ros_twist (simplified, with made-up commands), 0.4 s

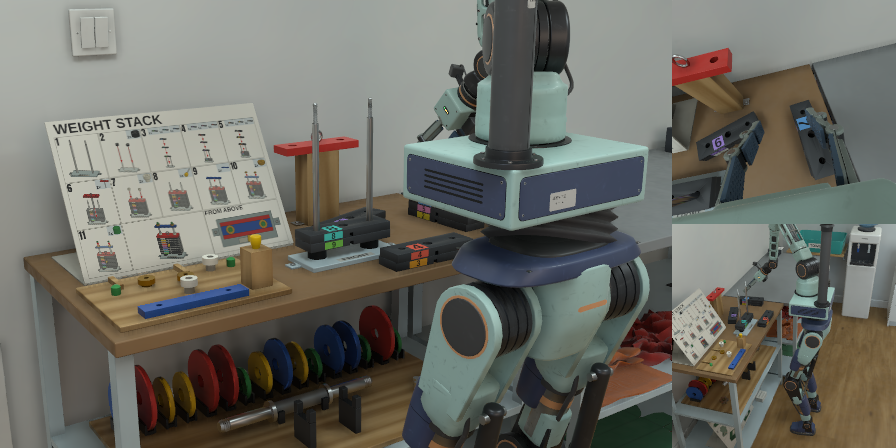R 497 -230 145, 69 -3 -73, 0 -100 5, 75. Base. Camera -869 951 502, 79 -55 -27, -57 -82 0

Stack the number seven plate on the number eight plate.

twist: {linear: {x: -0.093, y: -0.120, z: -0.094}, angular: {x: 0.11, y: -0.33, z: 0.19}}
gripper: {position: 0.075}
cmd_vel: {linear: {x: 0.000, y: 0.000}, angular: {z: 0.000}}
